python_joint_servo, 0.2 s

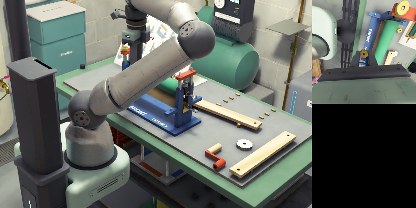R joints 57 54 118 126 -46 88 -30, 335 115 244, 0 0 -100, 95 31 0, 25. Torso joints 526. Base. Camera -645 -963 904, 62 61 -50, 71 -70 2
arm.servo_j([0.993, 0.950, 2.065, 2.198, -0.797, 1.538, -0.526])
arm.gripper.move(0.025)
torso.move(0.526)
base.move(0.000, 0.000, 0.000)

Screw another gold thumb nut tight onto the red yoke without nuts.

arm.servo_j([1.077, 1.090, 2.121, 2.174, -0.863, 1.688, -0.872])
arm.gripper.move(0.000)
